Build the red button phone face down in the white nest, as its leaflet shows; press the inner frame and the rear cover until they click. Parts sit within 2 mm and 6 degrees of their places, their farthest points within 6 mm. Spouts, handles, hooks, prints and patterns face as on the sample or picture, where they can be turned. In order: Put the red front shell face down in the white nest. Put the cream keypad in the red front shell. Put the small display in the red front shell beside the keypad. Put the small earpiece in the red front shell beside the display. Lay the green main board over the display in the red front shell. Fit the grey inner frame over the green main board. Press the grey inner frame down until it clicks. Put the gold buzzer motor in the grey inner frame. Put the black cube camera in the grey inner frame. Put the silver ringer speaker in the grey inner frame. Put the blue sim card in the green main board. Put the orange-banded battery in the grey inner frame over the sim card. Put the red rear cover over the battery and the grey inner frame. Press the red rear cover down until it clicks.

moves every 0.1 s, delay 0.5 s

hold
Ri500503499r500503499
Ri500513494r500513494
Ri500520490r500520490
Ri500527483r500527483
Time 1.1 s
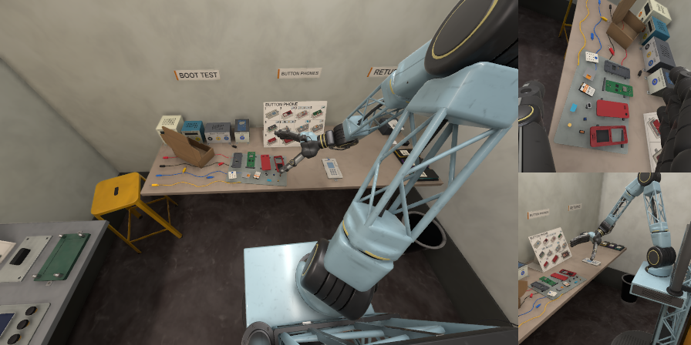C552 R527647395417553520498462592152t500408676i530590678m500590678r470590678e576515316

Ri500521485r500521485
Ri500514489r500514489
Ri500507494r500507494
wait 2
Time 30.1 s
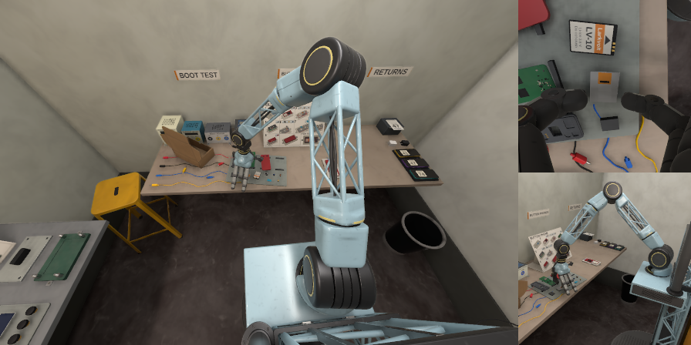C552 R480700405499600499473499404040t500467658i530625657m500530661r470625657e542545360

R501507500
R500505500
hold
hold
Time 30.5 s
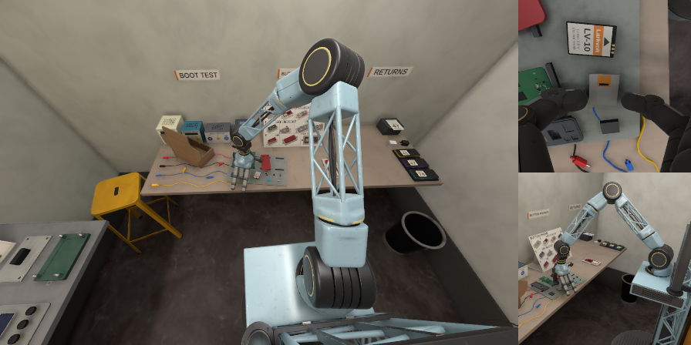C552 R480702404499600499472499404040t500467658i530625657m500530661r470625657e542545360

hold
Rt500504500m500496500
Rt500505500m500494500
Rt500505500
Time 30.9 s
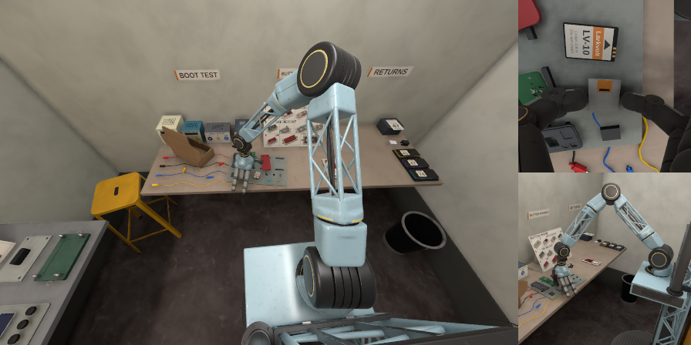C552 R480705404499600499472499404040t500467658i530625657m500530661r470625657e541547362

Rt500504500m500494500
Rt500499499m500498499
Rt500500499i500498502m500496498r500498502
Ri500495504r500495504
R500498500t500502499i500494505m500496498r500494505
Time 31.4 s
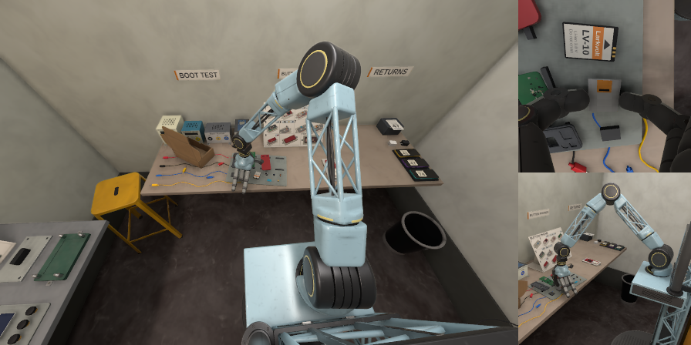C552 R480705404499600499472499404033t500470658i530625657m500526661r470625657e541547362

R500495500i500495504r500495504
R500492500i500494504r500494504
R500490500i500494504r500494504
R500488500i500494504r500494504
R500490500
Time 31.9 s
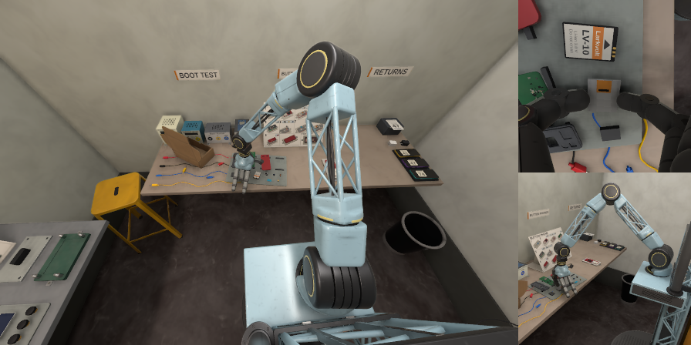C552 R480705404499600499472499404032t500470658i530624658m500525661r470624658e541547362

R501494500
hold
hold
hold
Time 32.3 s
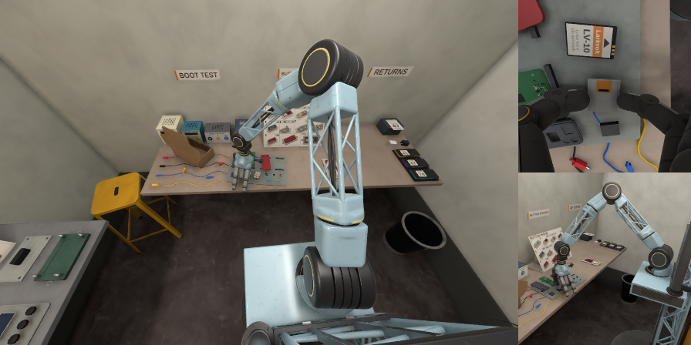C552 R480702404499600499472499404032t500470658i530614665m500525660r470614665e542546360

R508496501500503499500
R519493503500507499500
R533490505500510500500
R544491506500513500500
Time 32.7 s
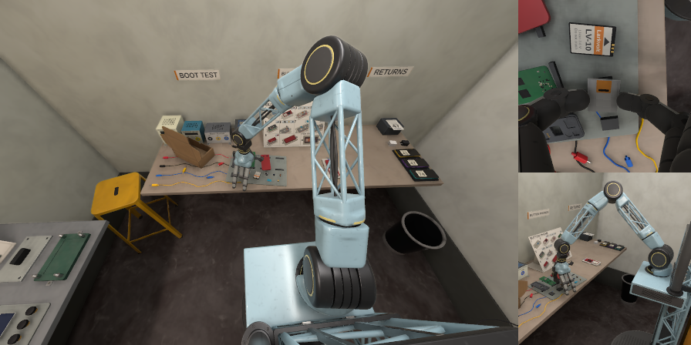C552 R480699404499600499472499404032t500470658i530612667m500525660r470612667e543544359

R553492508500515500500
R555494508500515500500
R556496509500515500500
R557498509500515499500
